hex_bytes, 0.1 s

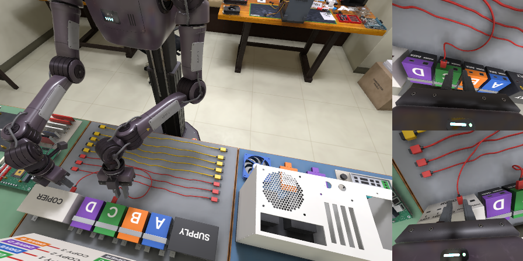R -496 692 238, 4 100 -6, 93 -6 -37, 25. L -271 694 196, -2 92 -39, 100 0 -4, 21. Base. Camera 1540, 1 82 58, 100 -1 0

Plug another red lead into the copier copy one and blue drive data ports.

8467A07ED8317BE963C5F7E69677FB7787FE6ADC63800800800
